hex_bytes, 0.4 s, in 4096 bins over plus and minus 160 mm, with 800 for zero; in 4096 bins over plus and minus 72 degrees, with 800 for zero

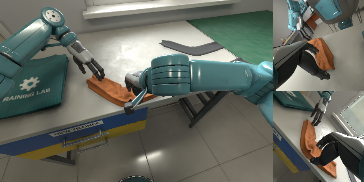R -7 334 244, -3 100 6, -46 -6 88, 48, tips 15 16 124, 21 79 126, 4 79 125. L -199 350 366, 8 100 -4, -87 9 49, 88, tips 15 5 124, 21 -99 125, 4 -98 125. Base. Head 0 52. Camera 1193, 0 79 62, 100 0 0

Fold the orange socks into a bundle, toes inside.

47E8858007FE84546714B7FF7538028018AD8037FF8AE80280080080080080080015E800800800800800800800800800800800800800800
